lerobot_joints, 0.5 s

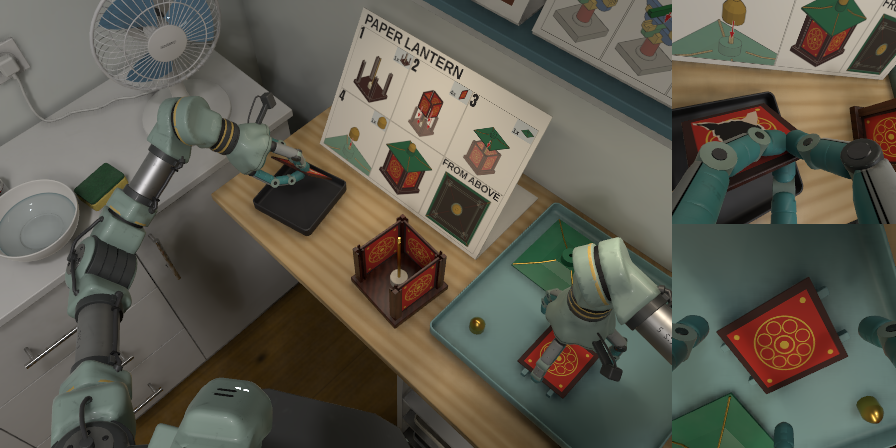R joints 94 65 -86 115 -125 118 103, 422 -342 65, 0 0 -100, 4 100 0, 121, tips 0 -69 147, 59 34 147, -59 34 147. L joints 69 34 -42 74 -119 97 -90, 652 161 112, 27 -67 -69, -11 -74 67, 1, tips 0 9 145, 6 -2 145, -9 -5 146. Torso joints 262. Base. Camera -32 -168 1033, 52 21 -83, 26 -96 -8
{"right_j1.pos": 94.4, "right_j2.pos": 65.2, "right_j3.pos": -86.5, "right_j4.pos": 115.4, "right_j5.pos": -125.1, "right_j6.pos": 118.3, "right_j7.pos": 102.7, "right_grip.pos": 85, "right_thumb_x.pos": 0.0, "right_thumb_y.pos": -69.0, "right_thumb_z.pos": 146.8, "right_index_x.pos": 59.1, "right_index_y.pos": 34.3, "right_index_z.pos": 146.7, "right_middle_x.pos": -59.1, "right_middle_y.pos": 34.0, "right_middle_z.pos": 146.9, "left_j1.pos": 69.1, "left_j2.pos": 33.9, "left_j3.pos": -42.1, "left_j4.pos": 73.7, "left_j5.pos": -119.4, "left_j6.pos": 97.1, "left_j7.pos": -89.5, "left_grip.pos": 1, "left_thumb_x.pos": 0.0, "left_thumb_y.pos": 9.0, "left_thumb_z.pos": 144.8, "left_index_x.pos": 5.9, "left_index_y.pos": -1.9, "left_index_z.pos": 145.4, "left_middle_x.pos": -8.8, "left_middle_y.pos": -5.3, "left_middle_z.pos": 146.5, "t1.pos": 261.8, "forward.pos": 0.0, "left.pos": 0.0, "turn_left.pos": 0.0}

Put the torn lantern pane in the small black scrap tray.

{"right_j1.pos": 91.5, "right_j2.pos": 65.7, "right_j3.pos": -86.4, "right_j4.pos": 116.1, "right_j5.pos": -125.8, "right_j6.pos": 115.1, "right_j7.pos": 103.8, "right_grip.pos": 85, "right_thumb_x.pos": 0.0, "right_thumb_y.pos": -69.2, "right_thumb_z.pos": 146.8, "right_index_x.pos": 59.4, "right_index_y.pos": 34.5, "right_index_z.pos": 146.6, "right_middle_x.pos": -59.5, "right_middle_y.pos": 34.1, "right_middle_z.pos": 146.9, "left_j1.pos": 68.6, "left_j2.pos": 33.6, "left_j3.pos": -44.2, "left_j4.pos": 74.6, "left_j5.pos": -121.5, "left_j6.pos": 96.7, "left_j7.pos": -88.7, "left_grip.pos": 0, "left_thumb_x.pos": 0.0, "left_thumb_y.pos": 1.2, "left_thumb_z.pos": 141.1, "left_index_x.pos": -7.1, "left_index_y.pos": -3.9, "left_index_z.pos": 140.4, "left_middle_x.pos": 10.2, "left_middle_y.pos": 5.7, "left_middle_z.pos": 133.5, "t1.pos": 261.8, "forward.pos": -0.1, "left.pos": 0.0, "turn_left.pos": 0.0}
